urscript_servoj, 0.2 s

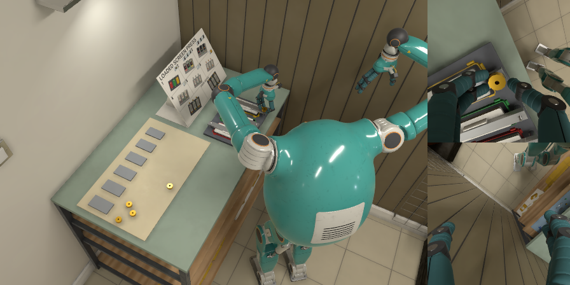R joints -20 109 65 122 -55 106 137, 267 -350 1153, 0 0 -100, 0 100 0, 126, tips 0 -75 146, 12 74 147, -12 74 147. L joints 91 30 -80 77 -94 81 -95, 503 15 860, 0 0 -100, -95 -31 0, 26, tips 0 21 145, 12 -22 147, -12 -21 147. Torso joints 471. Base. Camera -711 571 2262, 60 -15 -79, -23 -97 0
servoj([-0.3451, 1.9104, 1.1414, 2.1252, -0.9638, 1.8503, 2.3941]) # right
rq_move(0) # right
set_thumb([0.000, -0.075, 0.146]) # right
set_index([0.012, 0.074, 0.147]) # right
set_middle([-0.012, 0.074, 0.147]) # right
servoj([1.5969, 0.5175, -1.3901, 1.3496, -1.6421, 1.4072, -1.6596]) # left
rq_move(202) # left
set_thumb([0.000, 0.021, 0.145]) # left
set_index([0.012, -0.022, 0.147]) # left
set_middle([-0.012, -0.021, 0.147]) # left
set_torso([0.471])
set_base([0.000, 0.000, 0.0000])

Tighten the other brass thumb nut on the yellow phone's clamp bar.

servoj([1.5908, 0.5114, -1.3781, 1.3403, -1.6495, 1.4163, -1.1589]) # left
rq_move(200) # left
set_thumb([0.000, 0.023, 0.146]) # left
set_index([0.012, -0.023, 0.147]) # left
set_middle([-0.012, -0.022, 0.147]) # left
